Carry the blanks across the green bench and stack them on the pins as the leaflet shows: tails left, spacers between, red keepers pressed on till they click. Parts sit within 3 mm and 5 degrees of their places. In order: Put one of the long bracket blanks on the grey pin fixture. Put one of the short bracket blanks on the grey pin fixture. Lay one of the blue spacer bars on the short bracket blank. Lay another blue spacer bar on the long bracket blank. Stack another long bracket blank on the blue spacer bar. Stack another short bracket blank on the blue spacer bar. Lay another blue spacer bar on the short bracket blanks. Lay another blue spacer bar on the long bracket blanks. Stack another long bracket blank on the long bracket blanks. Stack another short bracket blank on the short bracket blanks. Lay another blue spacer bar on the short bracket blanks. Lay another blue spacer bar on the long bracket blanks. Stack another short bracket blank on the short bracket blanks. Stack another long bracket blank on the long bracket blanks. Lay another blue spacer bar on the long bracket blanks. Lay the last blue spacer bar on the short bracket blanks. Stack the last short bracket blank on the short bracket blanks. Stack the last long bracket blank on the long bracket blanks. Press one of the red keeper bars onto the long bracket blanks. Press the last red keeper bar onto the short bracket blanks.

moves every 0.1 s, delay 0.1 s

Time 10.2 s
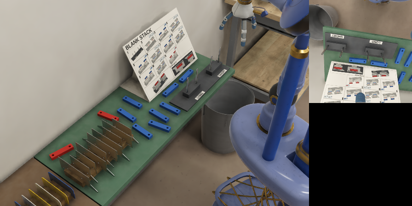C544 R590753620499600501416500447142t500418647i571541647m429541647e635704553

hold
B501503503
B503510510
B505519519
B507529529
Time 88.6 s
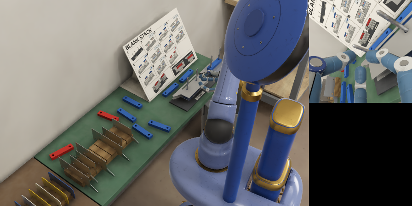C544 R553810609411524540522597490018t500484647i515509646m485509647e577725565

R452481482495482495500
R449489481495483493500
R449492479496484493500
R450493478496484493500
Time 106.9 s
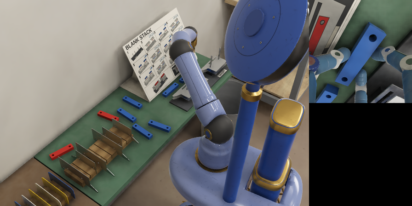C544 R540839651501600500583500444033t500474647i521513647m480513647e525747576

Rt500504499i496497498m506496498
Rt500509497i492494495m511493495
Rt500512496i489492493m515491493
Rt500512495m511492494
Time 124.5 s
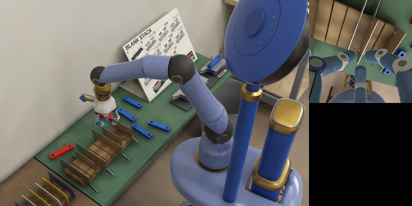C544 R450807535500600501569499572017t500483647i514508647m486508647e520714508

R499523499499493501500e490506497
R501511500500497501500e497502500
R501503501e500500501
hold
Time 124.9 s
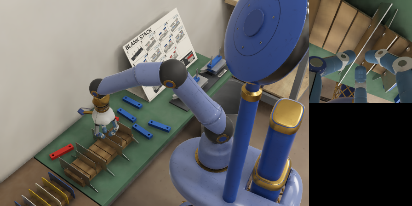C544 R448818533500600501560499580017t500483647i514508647m486508647e515717507

hold
R500507499499499500500
R500515499t500504500i497499500m503498500
R500517500t500506500i495497500m505497500
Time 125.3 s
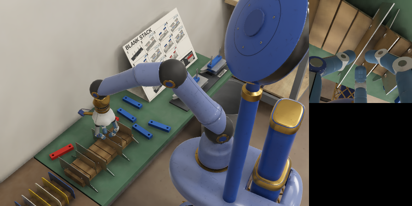C544 R448820533500600500560500580017t500483647i514508647m486508647e514717507

R501514500t500506500
R501508500t500506499i495497499m505497499
Rt500506499i495497499m505497499
R500500500t500501500i495497500m505497500
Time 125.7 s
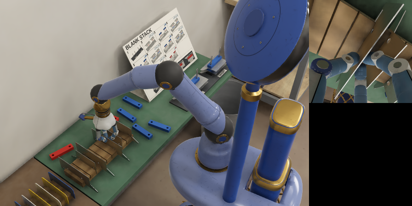C544 R448825533500600500560500580004t500491647i509505647m491505647e512719507

Ri495497500m499500500
Rt500507496i493495495m507495495
Rt500519489i481488484m520488485
Rt500528481i471482472m531482473
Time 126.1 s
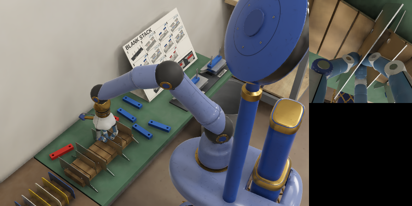C544 R448825533500600500560500580001t500491647i506504647m493505646e512719507

Rt500529479i470481469m532481469
Rt500528480i469481469m531481470
hold
Ri470481470
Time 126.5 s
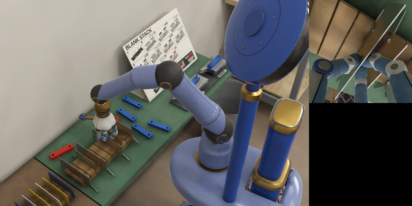C544 R448825533500600500560500580000t500493646i505504645m495504645e512719507

hold
hold
R500499500
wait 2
R500492500
R500484500
R501479500
R500475500
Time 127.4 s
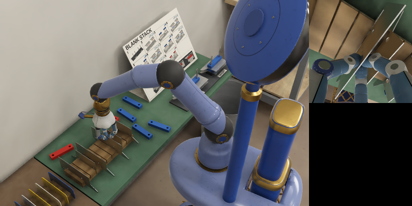C544 R448821533500600500560500580000t500493646i505504645m495504645e514717507

R500470500
R500467500
R500469500500500500500
R500475500
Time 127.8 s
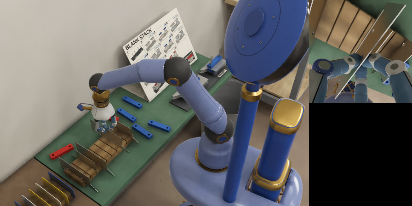C544 R448809533500600500560500580000t500493646i505504645m495504645e518715508

R500486500
hold
hold
hold
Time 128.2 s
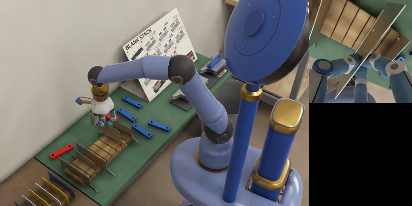C544 R448803533500600500560500580000t500493646i505504645m495504645e521713508

R500499500
R500494500498501501500
R500486501496504501500
R502476505493507502500
R505468512489509503500
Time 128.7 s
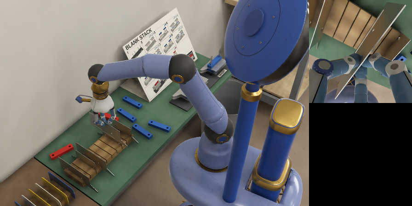C544 R448799533498600496563504578000t500493646i505504645m495504645e523712510

R511470522488511505500
R517479532488512507500
R522488537488512508500
R524494539488511509500
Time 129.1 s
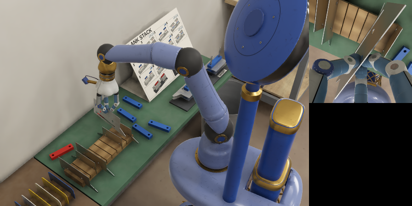C544 R453788541490598482572520566000t500493646i505504645m495504645e528710515

R525498539489511510500
R526499539490512510500
R528499537492512511500
R529500536493512512500t500527481
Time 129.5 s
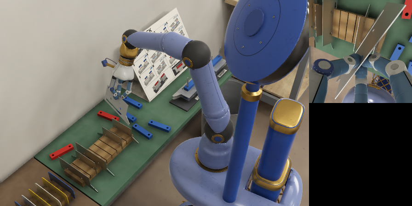C544 R463787558471591469578541548000t500493646i505504645m495504645e535708521

R530500535493512512500
R531501534494512512500
R532502532496512513500
R533503531497512513500
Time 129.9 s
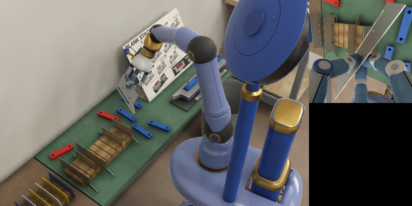C544 R477787575447578468574561526000t500493646i505504645m495504645e541707527

R534504530497512513500
R535504528497513513500
R536504527499514512500e501504514
R537505525500513512500
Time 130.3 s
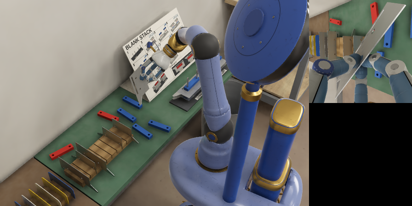C544 R489788587429566475565575512000t500493646i505504645m495504645e543708531

R537506524500513512500
R538507523500514512500
R539507521501515511500
R539508520502515511500
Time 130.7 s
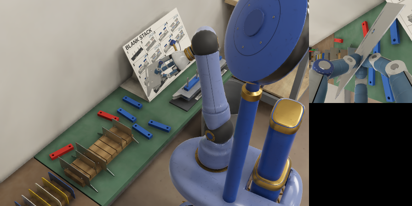C544 R505790598415552492552586500000t500493646i505504645m495504645e543710539

R539508519503515511500
R539509518503515510500
R540509515503515509500
R541509515504516509500
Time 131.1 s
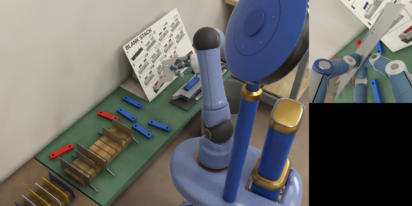C544 R522793607408537514536593493000t500493646i505504645m495504645e546715550

R541510514504516508500
R540510512504516507500
R538514510504517506500e521514521
R533520509504517506500e525516522
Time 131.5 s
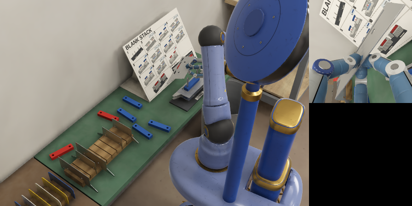C544 R540797614410524537523597492000t500493646i505504645m495504645e552720561

R523523506503514505500e525515519
R511521502502510503500e521512512
R503515499502507502500e514508507
hold
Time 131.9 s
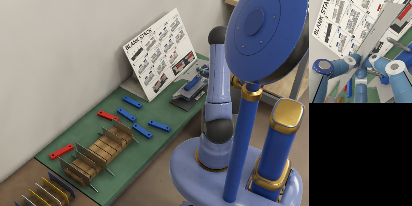C544 R550806617419516556514599493000t500493646i505504645m495504645e562727569

R500501500
hold
hold
R499505500499499501500
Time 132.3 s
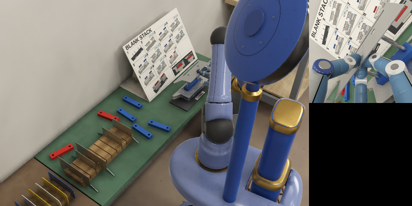C544 R551808617420514559513599494000t500493646i505504645m495504645e564727570

R499510500499499502500e509509508
R499512501500500502500e512509507
R500511500e510508506
R500513499e507510508
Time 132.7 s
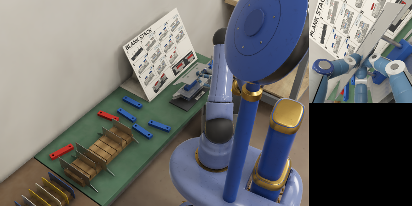C544 R550812618420513558511599493000t500493646i505504645m495504645e567730572

R500516500e506513511
R500521500e511517512
R499524499e515518511
R500521499e512516510
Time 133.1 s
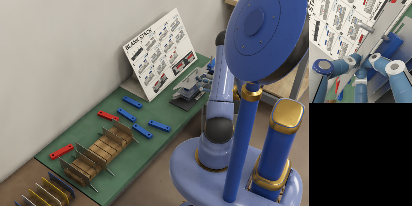C544 R550820618420513558511599493000t500493646i505504645m495504645e570736577

R500514500
R500507500
hold
hold
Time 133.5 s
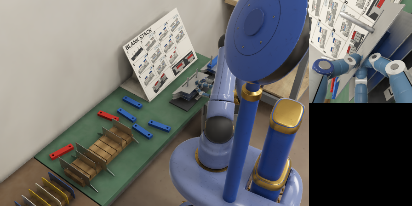C544 R550826618420513558511599493000t500493646i505504645m495504645e574741580

hold
R500500500t500515491i483489487m517489487
R500501500t500501500i499500500m501500500
Rt500499500i501500500m499500500
Rt500499500i501500500m499500500
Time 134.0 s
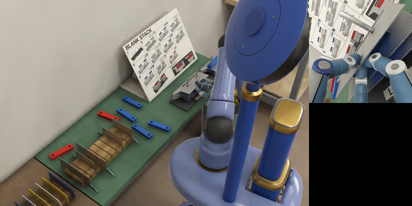C544 R550826617420513558511599493000t500492646i505505646m494505646e574741580

Rt500498499i501500499m499500499
Rt500498499i502500499m498500499
Rt500493500i506502500m495502500
Ri507502500m494502500
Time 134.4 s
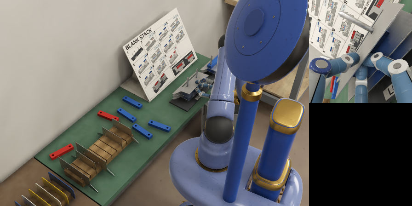C544 R550826618420513558511599493005t500489646i508506646m492506645e574742580

Ri507502501m495502501
Rt500499500i506502501
Ri505502501
R500500500i504502501
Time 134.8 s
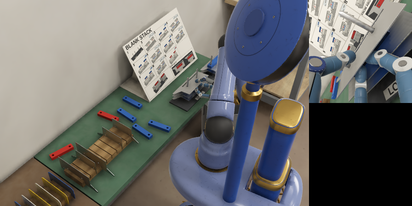C544 R550826617420513558511599493015t500484647i513508646m487508646e574741580

hold
hold
R509500493e513500496
R517496487500499500500e521496491
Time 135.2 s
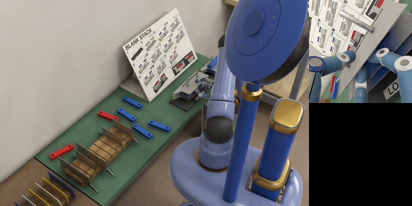C544 R551826617420513558511599493018t500484646i516509646m487509646e576741580

R517480487500494497500i499500500e511480481
R510465491499489493500i498499500m499499500
R496457496498485491500
R482455501498484490500i498499500
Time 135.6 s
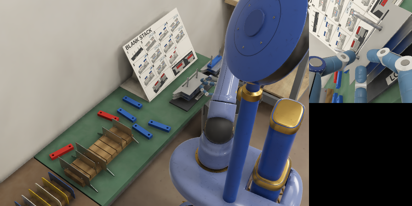C544 R556818612416518552517598494018t500484646i516509647m486509646e577733572

R469462504499484489500
R460470505499484488500
R454477505499484488500
R452482504499485488500
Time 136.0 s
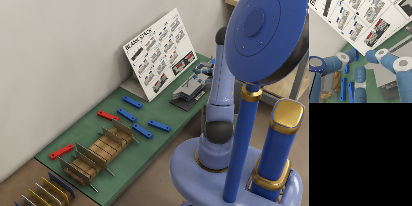C544 R541801613411535528536593498017t500484646i514508647m485508646e563716555

R451485502499486487500
R450486498500486486500
R450488494501487486500
R451489491501487486500
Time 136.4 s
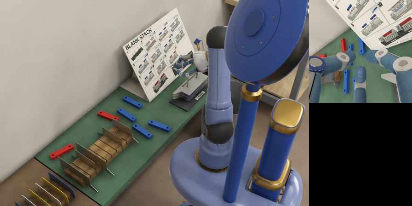C544 R523796612415551510552585506017t500484646i514508647m485508646e556712547

R451490486501487486500
R452492482502487486500
R455494477502487486500
R457496473502487486500
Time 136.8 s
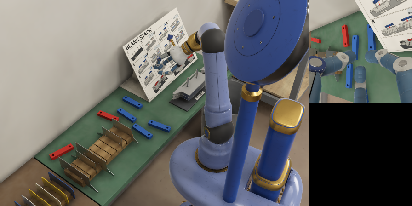C544 R502792606427568496566572519017t500484646i514508647m485508646e550709539

R459498469503488486500
R461501465504488486500
R465502462505488486500
R468504460505488486500
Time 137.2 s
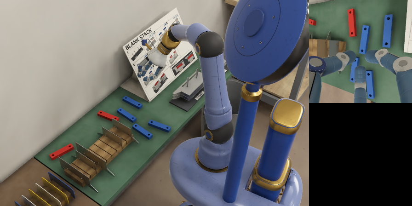C544 R484792592445582487575556535017t500484646i514508647m485508646e546708532

R471505458505488486500
R474507456506487486500
R476509455507487486500
R478511455507488487500
